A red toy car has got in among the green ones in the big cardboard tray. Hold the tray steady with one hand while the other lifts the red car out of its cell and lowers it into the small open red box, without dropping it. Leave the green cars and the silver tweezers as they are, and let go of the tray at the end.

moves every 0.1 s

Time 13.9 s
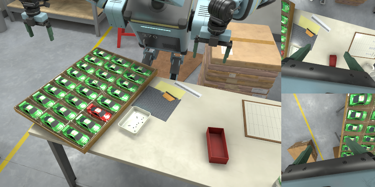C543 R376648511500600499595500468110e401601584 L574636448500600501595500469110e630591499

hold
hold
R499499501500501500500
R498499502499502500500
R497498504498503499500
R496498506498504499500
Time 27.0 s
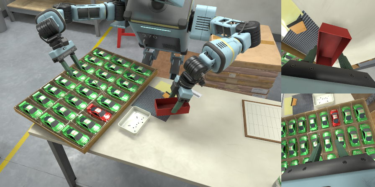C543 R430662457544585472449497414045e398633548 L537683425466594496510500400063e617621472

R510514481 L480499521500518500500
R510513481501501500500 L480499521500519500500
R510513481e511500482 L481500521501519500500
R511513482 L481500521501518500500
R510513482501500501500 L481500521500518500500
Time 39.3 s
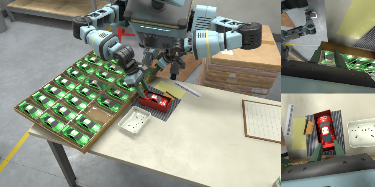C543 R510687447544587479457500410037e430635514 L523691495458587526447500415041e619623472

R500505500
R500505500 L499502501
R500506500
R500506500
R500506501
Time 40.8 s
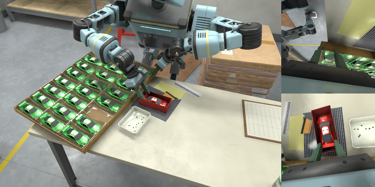C543 R510691448545587479457500410040e430638514 L523691495458587526447500415041e619623472

R500490499
R499482500
R498474501
R490471506e491484508 L501497500
R475472515e479483516 L504487498500499499500
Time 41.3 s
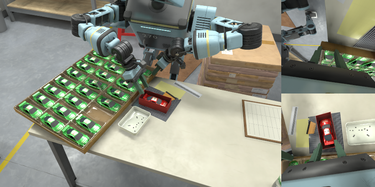C543 R506680449545587479457500410040e429633516 L523690495458587527447500415041e620623472

R463474523e467487525 L506477489499498498539
R459476526e464489529 L505473474498497497500
R461481525 L503479461498497496500
R466483521 L499490451498498496500
R472488518 L497500446498498496500
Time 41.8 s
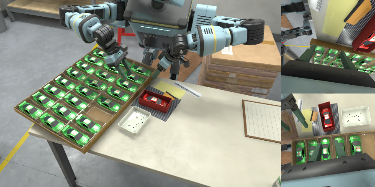C543 R487668462545587478457500410040e412628530 L524680476462590522451501413080e621619474

R480490512 L495503444497497496500
R488494508 L495502445497496495500
L496502445497497495500
L496502449497497496500
L496503457498497497500
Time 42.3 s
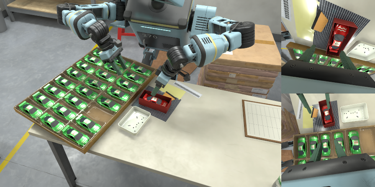C543 R482666465545587479457500410040e408628535 L522681448468593516456501410080e610620470

L497502471
L499500487
L500500497
L500500500499500500500
hold
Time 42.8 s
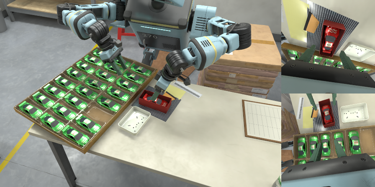C543 R482666465545587479457500410040e408628535 L522681442469594515456500410080e607621469

hold
L497510501500499500497
L495520502500498500500e497511496
L496525502e499514496
L498523500500499500500e500512497
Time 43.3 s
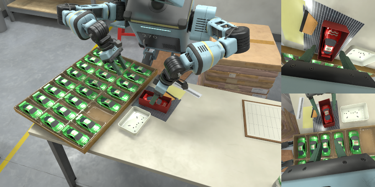C543 R482666465545587479457500410040e408628535 L520689443469594515458500409077e606625468

L499518500e498509497
L499513500e499508498
L500507500e500504499
hold
hold
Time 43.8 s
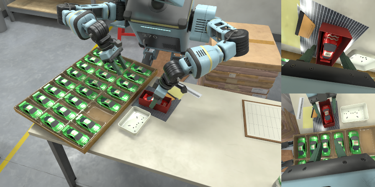C543 R482666465545587479457500410040e408628535 L520694443469594514459500409077e606628467

L500500500500500500497
hold
L500500500500500500497
hold
L500500500500500500497
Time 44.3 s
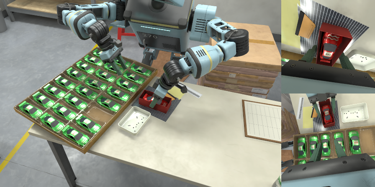C543 R482666465545587479457500410040e408628535 L520694443469594514459500409068e606628467

hold
L500500500500500500497
hold
L500500500500500500497
hold
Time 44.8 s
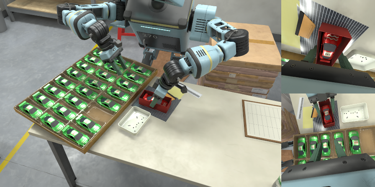C543 R482666465545587479457500410040e408628535 L520694443469594514458500409064e606628467

L500500500500500500497
hold
hold
L500501500500500500497
hold
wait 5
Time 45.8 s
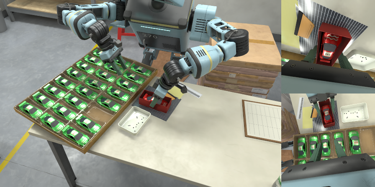C543 R482666465545587479457500410040e408628535 L520694443469594514458500409063e606628467

hold
L500491500
L501482500
L503474496500497500500
L507474492500493500500
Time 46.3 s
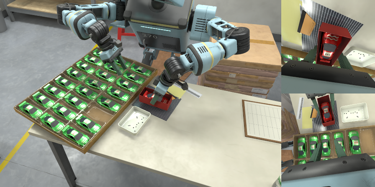C543 R482666465545587479457500410040e408628535 L521688442469594514460500408063e606625468

L512482486500488500500
L517492482500484500500
L519499479500482500500
L519500478500481500500
L520500478500481500500
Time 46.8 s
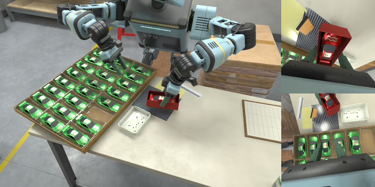C543 R482666465545587479457500410040e408628535 L529683433466594504488500401063e613622470

L520500478500481500500
L520500479500482500500
L520500479500482500500
L521500478499481500500
L521500478499481500500
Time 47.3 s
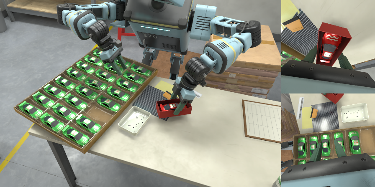C543 R482666465545587479457500410040e408628535 L541683421467594492523500403063e618621472

L520500479500481500500
L521501479500481500500
L521500479500482500500
L521500479500482500500
L520500478500481500500
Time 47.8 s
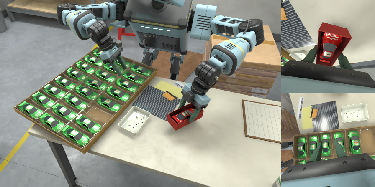C543 R482666465545587479457500410040e408628535 L552684410472594481555500417063e621620474

L521500479500481500500
L521500479500481500500
L521500479500482500500
L521500479500482500500
L522501480500481500500
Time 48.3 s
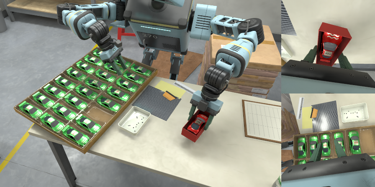C543 R482666465545587479457500410040e408628535 L563684398480594473581500441063e620620473

L521501480499481500500
L521501479499481499500
L521500479500481500500
L521500480500482500500
L521501481500482500500
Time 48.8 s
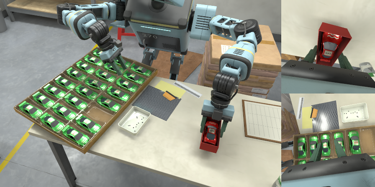C543 R482666465545587479457500410040e408628535 L575684387491594467596500473063e616620472

L519504483500483500500
L512514488500489500500
L506521494500495500500
L502519498
L500512500
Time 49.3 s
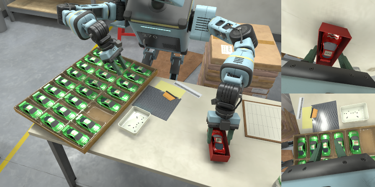C543 R482666465545587479457500410040e408628535 L581692381497594466600500490063e613625469

L500507500
L500504500
L500502500
hold
hold
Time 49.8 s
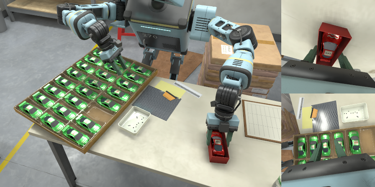C543 R482666465545587479457500410040e408628535 L581694381497594466600500490063e613626469

L500500500500500500521
hold
hold
hold
L500494501
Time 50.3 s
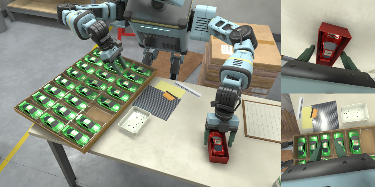C543 R482666465545587479457500410040e408628535 L581694381497594466600500490084e613626469

L500484502
L500471505
L501461512
L502458521
L503461531e526477519
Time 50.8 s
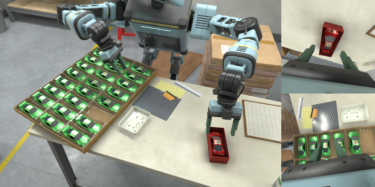C543 R482666465545587479457500410040e408628535 L581678387496594466600500490084e618617473

L502467533
L502474528
L501484519
L501493509
hold
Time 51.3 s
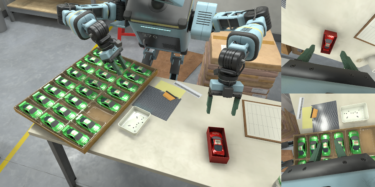C543 R482666465545587479457500410040e408628535 L582666399496594466600500490084e627610481

L500501499
hold
hold
hold
hold
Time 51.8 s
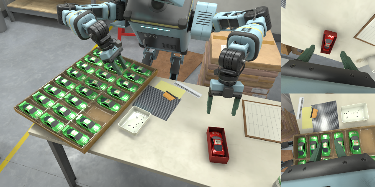C543 R482666465545587479457500410040e408628535 L582666399496594466600500490084e627610481

hold
hold
hold
hold
hold
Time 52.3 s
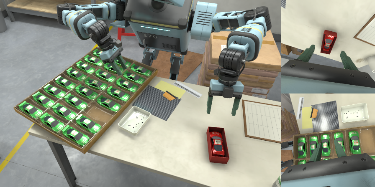C543 R482666465545587479457500410040e408628535 L582666399496594466600500490084e627610481

done
